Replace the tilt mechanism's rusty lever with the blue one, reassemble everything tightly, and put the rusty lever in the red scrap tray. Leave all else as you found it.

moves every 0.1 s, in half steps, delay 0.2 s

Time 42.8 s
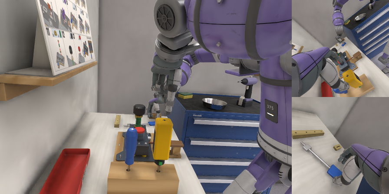C515 R517587479500600500450500587051t515514624i524579625m506580626r490540566e567502510 L515532360500600500506500400066t515494624i524413625m506413625r490460566e563489282

R483400456
R479402449500498500500
R476402441500496500500e454474480
R476406437e441464472
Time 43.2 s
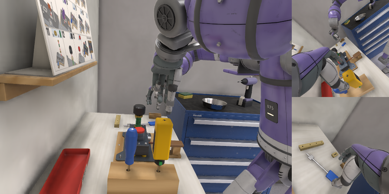C515 R515567473500600500449500586066t515507624i524587625m506587625r490540566e569499511 L515532360500600500506500400066t515494624i524413625m506413625r490460566e563489282

R471418426e426464460
R466434415502498499500
R462460401
R460486397e408466414
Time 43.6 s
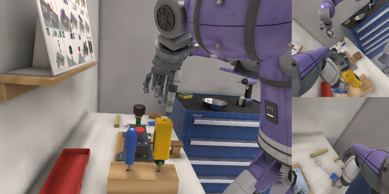C515 R509548458500600500448500585066t515506624i524587625m506587625r490540566e557492506 L515532360500600500506500400066t515494624i524413625m506413625r490460566e563490282

R462500401e420448406
R466504410498500501500e438444412
R474506434e458464432
R483502459
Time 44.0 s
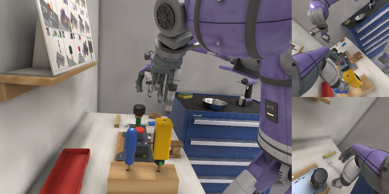C515 R501545438500600501447500585066t515506624i524587625m506587625r490540566e538484488 L515532360500600500506500400066t515494624i524413625m506413625r490460566e563489282

R494502483
R499502496
hold
hold
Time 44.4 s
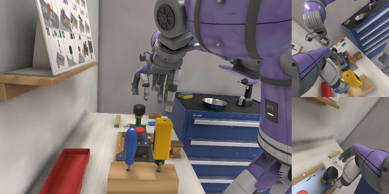C515 R498546430500600500447500585066t515506624i524587625m506587625r490540566e532480478 L515532360500600500506500400066t515494624i524413625m506413625r490460566e563489282

R500508500t500504500i500496500m500497500
R500518500t500506500i500497500m500498500
R500534500t501518499i500491500m500492499r500500498
R498546501t500504500i500498500m500498500r500500501
R500552500500502500500t500496500i500501500r500500501
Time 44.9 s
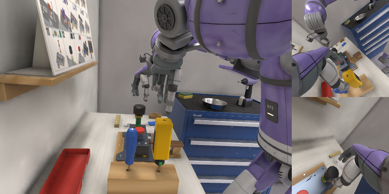C515 R498547430500600500447500585061t515509624i524584625m506585625r490540566e531481478 L515532360500600500506500400066t515494624i524413625m506413625r490460566e563489282

R500550500
R500540500e494514494
R500526500
R500512500
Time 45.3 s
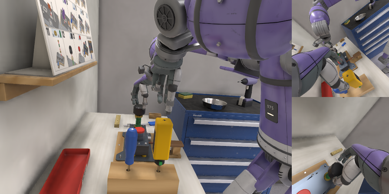C515 R498558430500600500448500585056t515512624i524583625m506583625r490540566e530487477 L515532360500600500506500400066t515494624i524413625m506413625r490460566e563489282

hold
hold
Rt500504500i500497500m500497500
Rt500506500i500495500m500495500
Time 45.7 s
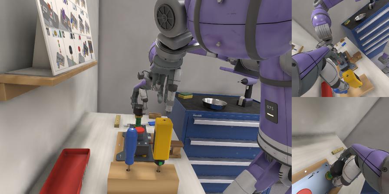C515 R498561430500600500448500585058t515510624i524583625m506583625r490540566e529488476 L515532360500600500506500400066t515494624i524413625m506413625r490460566e563489282

Ri500495500m500495500
Rt499500500i500495500m500495500
Rt500499500i500495500m500495500
Ri500496500m500495500
Rt500507500m500497499
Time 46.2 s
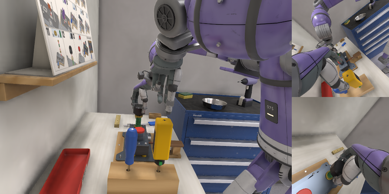C515 R498561430500600500448500585049t515514624i524578625m506578625r490540566e529488476 L515532360500600500506500400066t515494624i524413625m506413625r490460566e563489282

Rt501526495i499490498m500490496r500500498
Rt503541488i498482495m499482493r500500497
Rt504544484i498479494m499479492
R500498500500498500500t504544484i498477494m499477492r500500497
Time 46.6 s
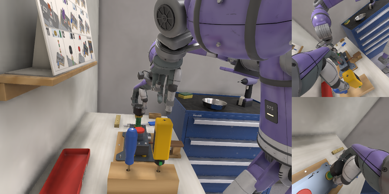C515 R498561430500600500448500585045t515516624i524575625m506575625r490540565e529488476 L515532360500600500506500400066t515494624i524413625m506413625r490460566e563489282

R500498500500484500500t504544484i498477494m500477492r500500497
R500498500500470500500
R500500500500460500500r500500497
R498500501500452500500
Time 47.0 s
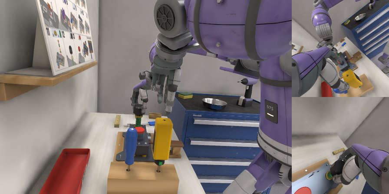C515 R498561430500600500442500581043t517517624i524575625m505574625r490541561e530487477 L515532360500600500506500400066t515494624i524413625m506413625r490460566e563489282

R497500499500442500500e528490539
R500500500500434500500t499538488i498481495m500482494r500501497
R500500500498422501500t499537489i498481496
R500500500498410501500t499532491i498484496m500484495e564502573
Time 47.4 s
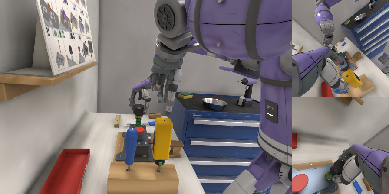C515 R498561430501600500417500555043t517516624i524574625m506574625r490541559e534486484 L515532360500600500506500400066t515494624i524413625m506413625r490460566e563489282

R500500500500398500500t501537489i498482496m500482494r500501499e573516572
R500500500500398500500t502541486i497479495m499480493r500502499
R498500501498434501500t504545484i497477494m499477492
R498500501498474501500
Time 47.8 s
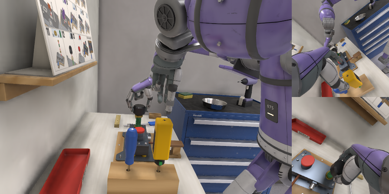C515 R498561430501600500400501492043t515516624i524574625m506575625r490542556e546487497 L515532360500600500506500400066t515494624i524413625m506413625r490460566e563489282

hold
hold
R501500502500468500500t502535490i498483496m500483495
R501502502502434499500t500512498i499494499m500494498
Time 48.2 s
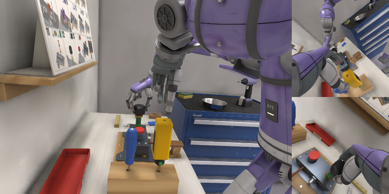C515 R498561430500600500404500472043t515516624i524574625m506574625r490543555e552489502 L515532359500600500506500400066t515494624i524413625m506413625r490460566e563489282

R501502502499422498500t500499500i500501500m500501500
R501502502499426498500
R499500503498432501500
R498500501500434500500t499509499i500497499m501497499r500497511e493512497
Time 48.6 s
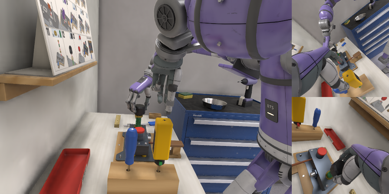C515 R498561430501600500425501434047t516515624i524576625m505576625r490543555e555488504 L515532360500600500506500400066t515494624i524413625m506413625r490460566e563489282

R500502500500430500500t499517498i499493499m501493498r500497508e486532493
R500502500499422498500t500525495i499489498m500490497r500499503e477542486
R502500499499418498500t500525495i499488498m500489497r500500497
R502500499499406498500t500523495i499487498
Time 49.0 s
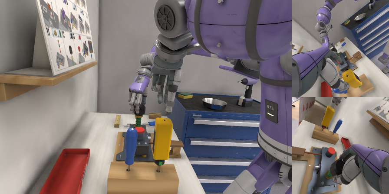C515 R498561430500600501465501406045t516516624i524577625m506576625r490540563e554490504 L515532360500600500506500400066t515494624i524413625m506413625r490460566e563489282

R502500499499394498500r500500497
R502500499500388500500
R502500499500396500500t501516497i499491499m500492498
R502500499500434500500t500505500i500498500m500498500r500500501
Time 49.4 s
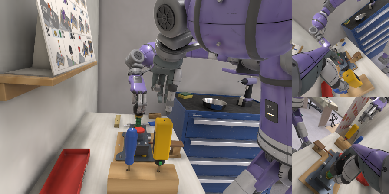C515 R498561430500600500533500406044t515517624i524577625m506576625r490541559e545496496 L515532360500600500506500400066t515494624i524413625m506413625r490460566e563489282

R502500499500474500500t500499500i500501500m500501500r500500502
R503500501500498500500t500499500i500502500m500502500
R501500502500518500500t500499500i500502500m500502500e508492512
R500500500500558500500t500499500i500503500m500503500
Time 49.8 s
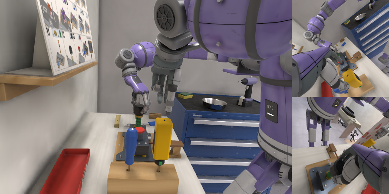C515 R498561430500600500567500426048t516515625i524578625m506577625r490541560e536498487 L515532360500600500506500400066t515494624i524413625m506413625r490460566e563489282

R500500500502594499500i500501500m500502500
R499500503500612500500e572488570
R499500503500612500500t500499500r500499502
R500498500498602501500r500499503
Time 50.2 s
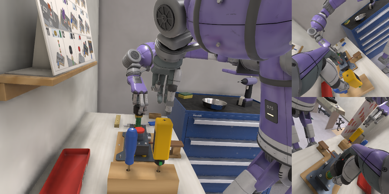C515 R498561430501600501527501404052t515514625i524580625m506580625r490541560e542497494 L515532360500600500506500400066t515494624i524413625m506413625r490460566e563489282

R500500500498586501500r500500503
R500498500498578501500r500500503
R502498499500576500500i500501500
R502500499500574500500r500500502
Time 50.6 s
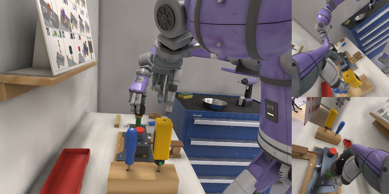C515 R498561430501600501459501409052t515513625i524580625m506580625r490540563e554494504 L515532360500600500506500400066t515494624i524413625m506413625r490460566e563489282

R500500500500578500500
R498500501500582500500
R497498499499588503500
R497500499499598503500e453502468
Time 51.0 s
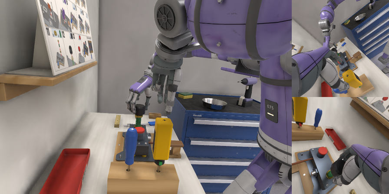C515 R498561430501600500418501443053t515513625i524580625m506580625r490540566e557494506 L515532360500600500506500400066t515494624i524413625m506413625r490460566e563489282

R497500499500606500500
R496498501500614500500
R498500501502616499500e417510416
R500500500502616499500
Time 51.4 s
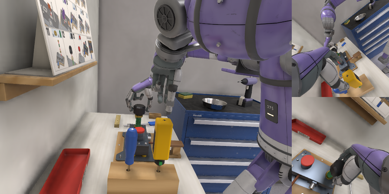C515 R498561430501600499401501511053t515513625i524581625m506580625r490540566e548495500 L515532360500600500506500400066t515494624i524413625m506413625r490460566e563489282

R502500499502616499500t500501500i500499500e431504409
R502502499502588499500i500495500m500495500e451488429
R500500500504546499500
R501498502502512499500i500495500m500495500e491482482
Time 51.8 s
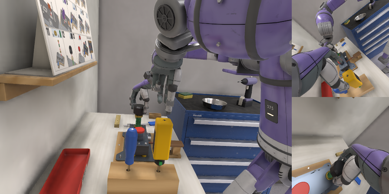C515 R498561430500600499440501580053t515513625i524580625m506580625r490540566e533497483 L515532360500600500506500400066t515494624i524413625m506413625r490460566e563489282

R501500502501494497500t501507500i499498500m500498500
R500500500500462500500t501515498i499495499m500495498r500500498e513480520
R500500500500422500500t501523496i499491498m500491497r500500497
R500500500500396500500
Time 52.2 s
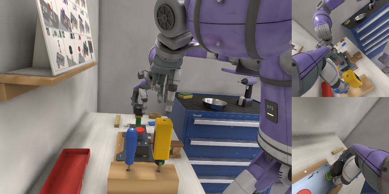C515 R498561430500600500445500584047t515514625i524576625m506576625r490540566e530494478 L515532360500600500506500400066t515494624i524413625m506413625r490460566e563489282

R499500503500386500500t500523495i499489498m500489497r500500497
R499498503500386500500r500500497
R498498501500384500500
R498500501498390501500r500500497e574500559
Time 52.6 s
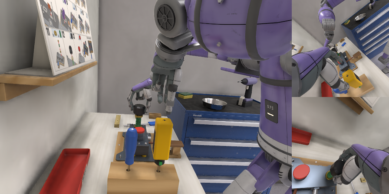C515 R498561430500600500403500526044t516516624i524575625m506575625r490540562e540492491 L515532360500600500506500400066t515494624i524413625m506413625r490460566e563489282

R501500502497400499500
R501500502499410498500
R499500503499418498500t499521496i499488498r500501498
R499500503497426499500
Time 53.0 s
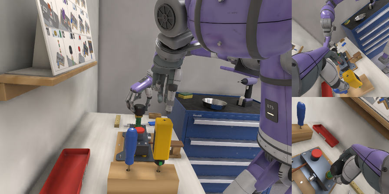C515 R498561430500600501412501452044t516517624i524576625m506576625r490540558e554492504 L515532360500600500506500400066t515494624i524413625m506413625r490460566e563489282

R498500501498428501500
R498500501500428500500t499521496r500501499e485510491
R498498501500422500500e476528485
R498498501499420498500e470538479
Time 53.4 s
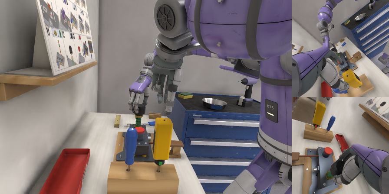C515 R498561430500600500449500414044t516517624i524575625m506576625r490541557e556491505 L515532360500600500506500400066t515494624i524413625m506413625r490460566e563489282

R498498501499406498500
R498498501499394498500
R498498501500386500500
R500498500500390500500t499517497i499490499m500490498r500501500
